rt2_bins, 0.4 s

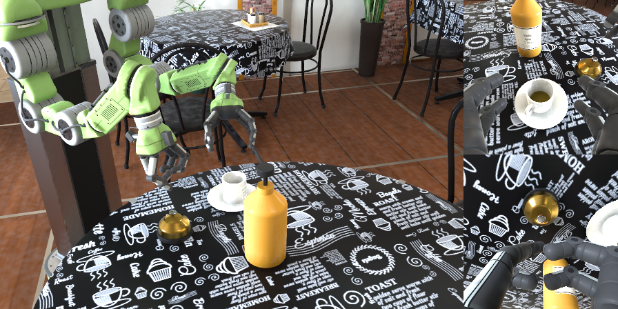R 580 -227 905, 24 -1 -97, 0 100 -1, 0, tips 1 -2 148, 18 12 108, -18 11 108, -18 -11 109. L 598 8 913, 54 -65 -53, -77 -64 0, 94, tips 19 55 146, 18 -55 147, -18 -55 146, -18 55 147. Camera 1220 -873 1491, -50 71 -50, 83 56 -4

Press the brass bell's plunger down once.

0 128 128 137 128 128 128 255 128 128 128 128 128 128 128 128 128 128 128 128 128 128 128 128 128 128 64 128 128 128 128 128 128 128 128 128 128 128 128
